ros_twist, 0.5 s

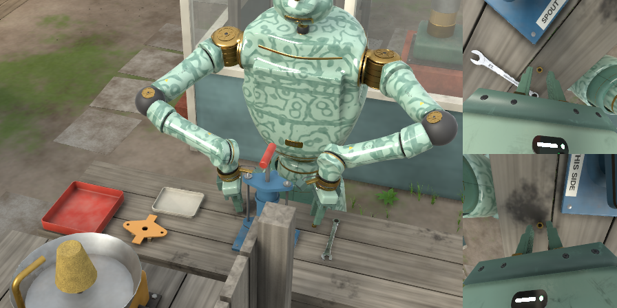R 432 -97 29, -11 17 -98, 96 28 -5, 26. L 423 139 40, 9 -16 -98, -88 -47 0, 29. Base. Camera 1803 385 1316, -75 -28 -60, -33 94 -2

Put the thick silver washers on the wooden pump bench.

right_twist: {linear: {x: 0.002, y: -0.003, z: 0.139}, angular: {x: -0.27, y: 0.22, z: -1.93}}
right_gripper: {position: 0.029}
left_twist: {linear: {x: 0.001, y: 0.002, z: 0.219}, angular: {x: 0.18, y: 0.04, z: -0.42}}
left_gripper: {position: 0.029}
cmd_vel: {linear: {x: 0.000, y: 0.000}, angular: {z: 0.000}}
